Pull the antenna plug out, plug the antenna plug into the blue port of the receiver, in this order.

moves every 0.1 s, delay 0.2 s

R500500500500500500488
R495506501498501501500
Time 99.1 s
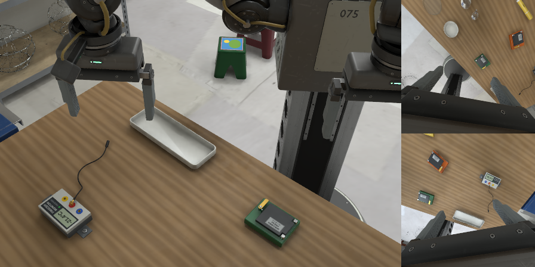C545 R460614376500600500400500508110e459540440 L557611362500600500400500508110e614534405

R487516502494503501468
R478528503491505502500
R471537504489506502468
R467543505487507503500
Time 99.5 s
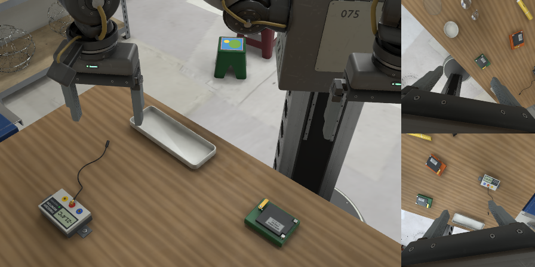C545 R455620377498600493401499512078e452545445 L557611362500600500400500507110e614534405

R468544505487507503474
R470544504487507503500
R471545504487507503475
R473544504487507504500e475556526
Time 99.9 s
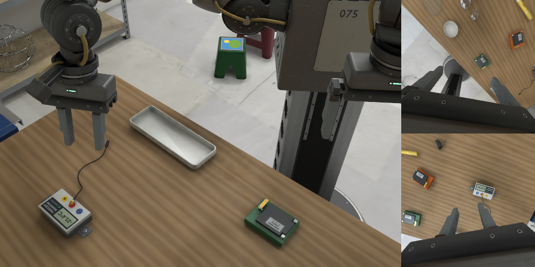C545 R442638379493597475402499522038e437564456 L557611362500600500400500507110e614534405

R476543503488507504500e480555526
R480542502489506503500e487547522
R485540501490505503500e494529518
R489535501492504503500
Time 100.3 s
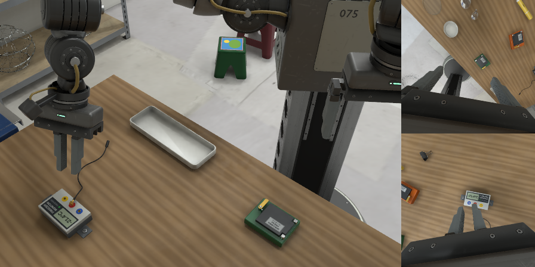C545 R432656380486591460405500531019e428587466 L557612362500600500400500507110e614534405

R493527502495503502500
R496518502497502501500
hold
R499502501
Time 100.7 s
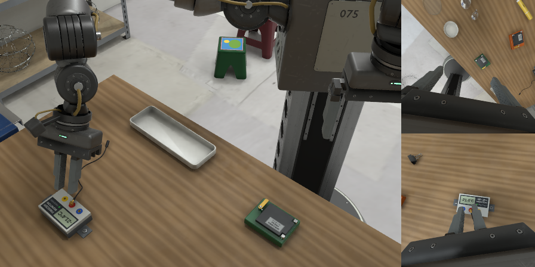C545 R428668380482587453406500535019e427590470 L557611362500600500400500507110e614534405

hold
hold
R501509500500498500500
R501518500500497500500
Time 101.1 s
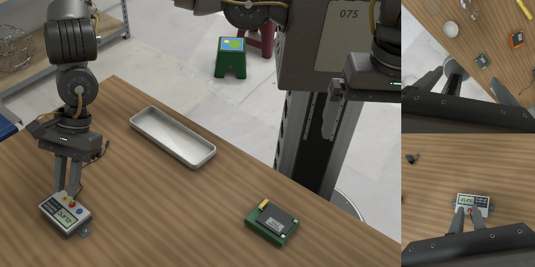C545 R428669380482586453407500535019e427590470 L557611362500600500400500507110e614534405

R501521500
R500517500500499500500
R500512500
R500508500
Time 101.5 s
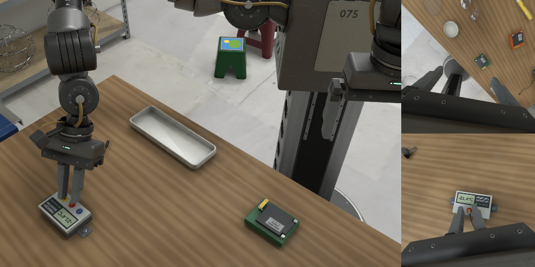C545 R428677380484586452405500533019e427593469 L557611362500600500400500507110e614534405

hold
hold
R501500500
R501500500500500500481
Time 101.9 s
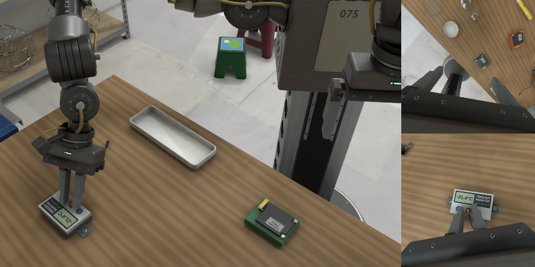C545 R428679380484586452405500533019e426594468 L557611362500600500400500507110e614534405

hold
hold
hold
hold
hold
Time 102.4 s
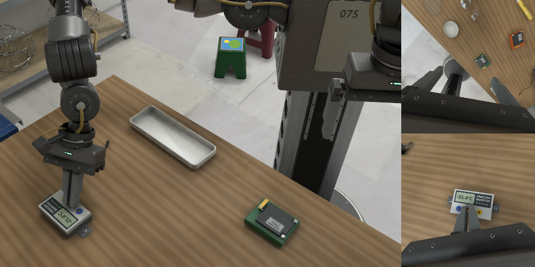C545 R428679380484586452405500533005e426594468 L557611362500600500400500507110e614534405

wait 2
R500498500
R500496500
R500493500
R500491500
R500489500
R500492500
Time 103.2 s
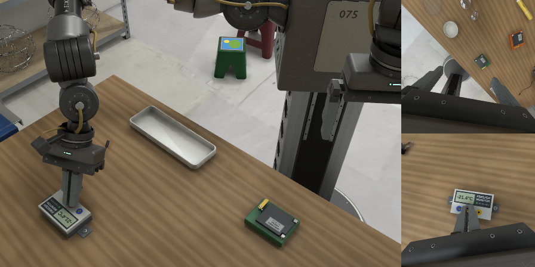C545 R428677380484587453405500532005e427593469 L556612362500600500400500507110e614534405

hold
hold
R500500500
hold
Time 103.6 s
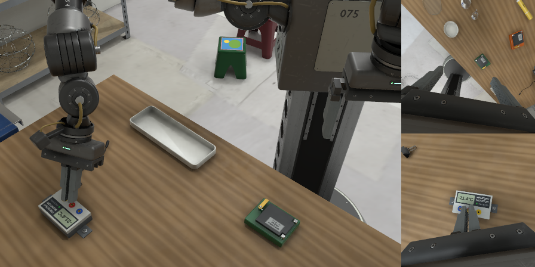C545 R428675380484586452405500533005e427592469 L557612362500600500400500507110e614534405

hold
hold
R504499497
R508499493
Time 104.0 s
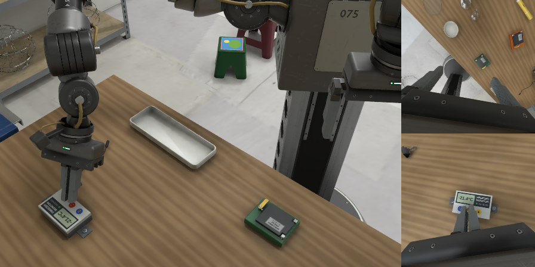C545 R428675380484586452405500533005e427592469 L557611362500600500400500507110e614534405

R510500492
R510501492
R507502494
R504503497
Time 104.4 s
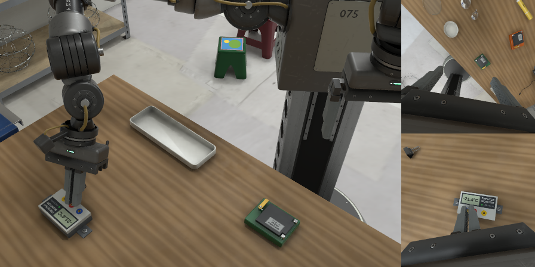C545 R432675377484586453405500533005e426597466 L557611362500600500400500507110e614534405

R502504499
R501504500
R500504500
R500504500
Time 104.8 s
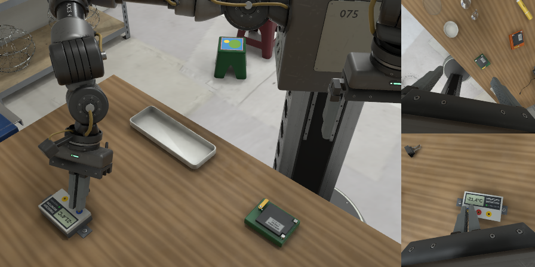C545 R433677376484586453405500533005e425599465 L557611362500600500400500507110e614534405

R500505500
R500507500
R500507500
R500508501501499500500
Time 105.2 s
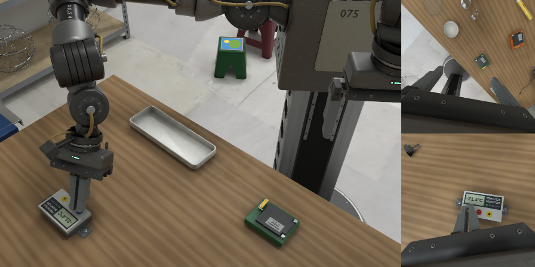C545 R433678376483586452405500533005e425599465 L557611362500600500400500507110e614534405

R500508501501492499500
R500507501501487499500
R500507501502497500500
R500506501502511500500
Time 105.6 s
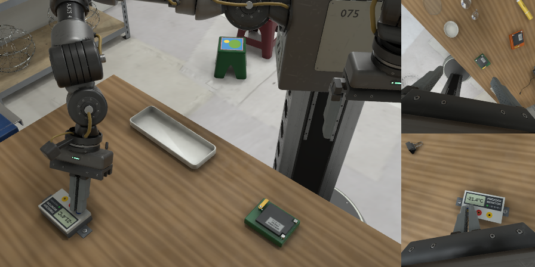C545 R433679376488586450403500523005e426597466 L557611362500600500400500507110e614534405

R500506501501518500500
R500506500501516499500
R500506500501503499500
R501506500501491499500
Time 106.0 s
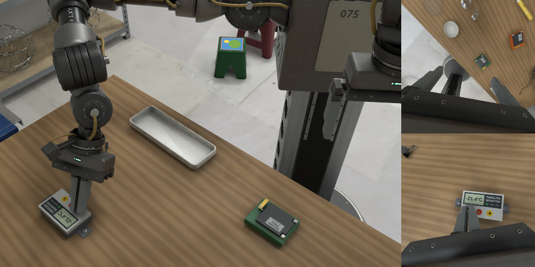C545 R433679376478586454409499541005e425603463 L557611362500600500400500507110e614534405

R500506501501490499500 L500500500
R500506501
hold
R500506501501500500500
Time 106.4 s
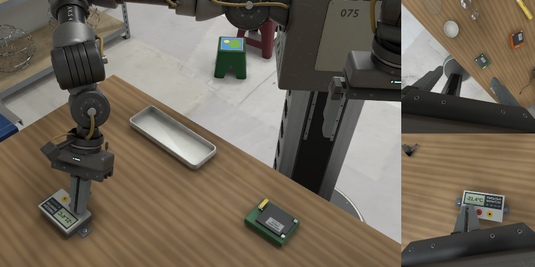C545 R433679376483586452406500533005e425600465 L557611362500600500400500507110e614534405

hold
hold
hold
R500502501
R500499501
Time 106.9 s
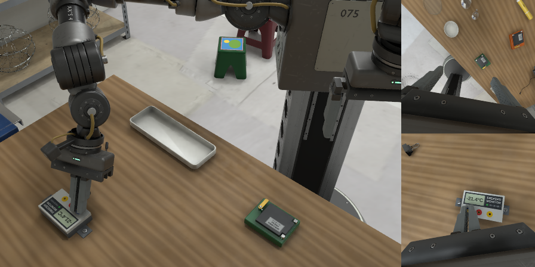C545 R433679376483586452406500533005e425599465 L557611362500600500400500507110e614534405

R500498501
hold
hold
R500499500500500500510
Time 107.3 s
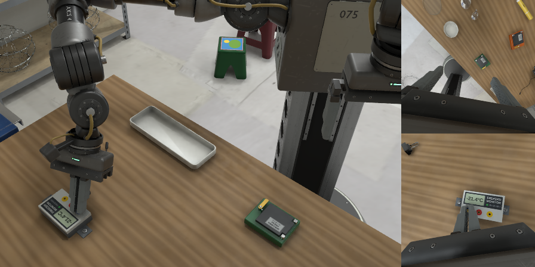C545 R433679376484587453405500533005e425600465 L557611362500600500400500507110e614534405

R500499500500500500514
hold
hold
hold
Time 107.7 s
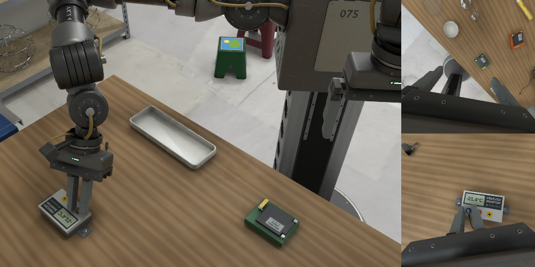C545 R433678376484587453405500533019e425600465 L557611362500600500400500508110e614534405

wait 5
R501500499
hold
R501500500
hold
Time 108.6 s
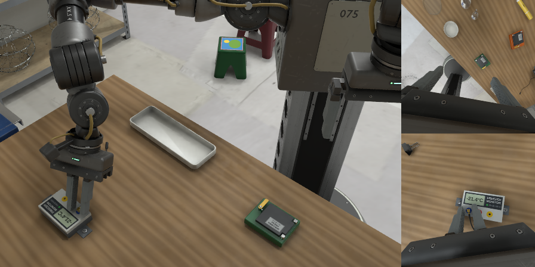C545 R433679376484587453405500533019e425600465 L557611362500600500400500507110e614534405

R500499500
R500493500
R501485501500500500511
R504473508
R506463516500500500519
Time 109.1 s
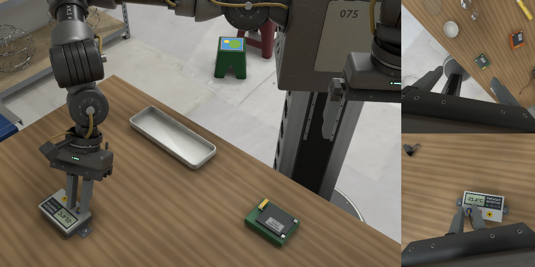C545 R433676376484587453406500533021e425599465 L557611362500600500400500507110e614534405

R507459519
R506464518
R504478511
hold
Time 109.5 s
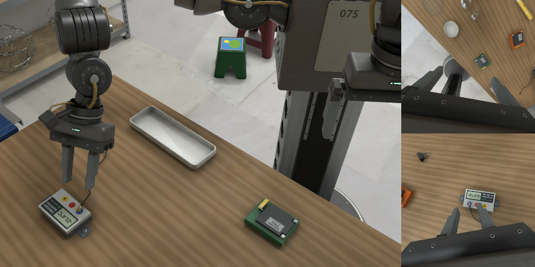C545 R436659384483586452406500533040e429586472 L557611362500600500400500507110e614534405

hold
hold
hold
hold
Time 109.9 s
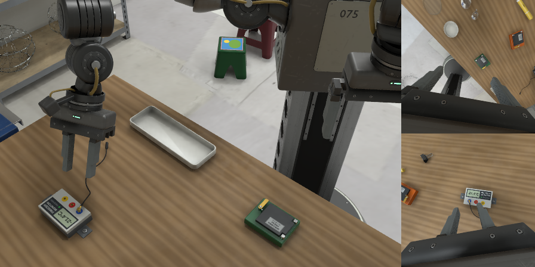C545 R436659384484587453406500533040e429584473 L557612362500600500400500507110e614534405

hold
R500499500
hold
hold
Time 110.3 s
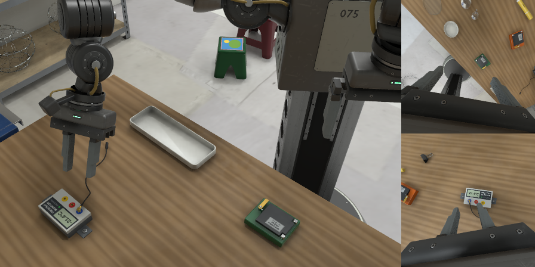C545 R436659384484587453406500533040e429584473 L557611362500600500400500507110e614534405

hold
hold
hold
hold
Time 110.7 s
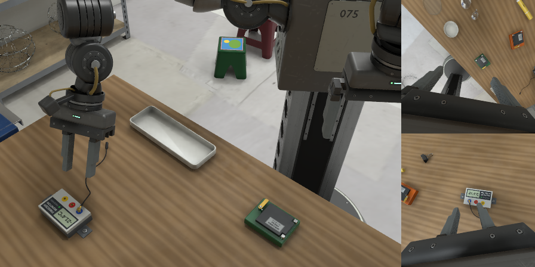C545 R436658384484587453406500533040e429584474 L557611362500600500400500507110e614534405

hold
hold
hold
hold
